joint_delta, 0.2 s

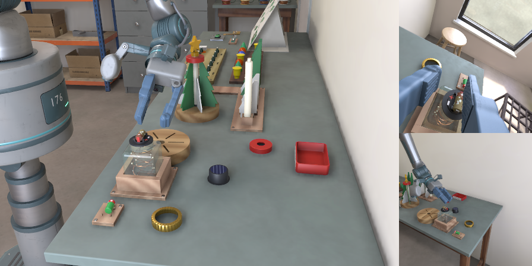R joints 6 48 113 -78 61 -37, 495 -263 166, -10 -85 -51, -98 -1 21, 36. Torso joints 244. Base. Camera 721 -983 500, -13 88 -45, 99 14 -3

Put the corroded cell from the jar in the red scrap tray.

R503515502519523503500 B500500500
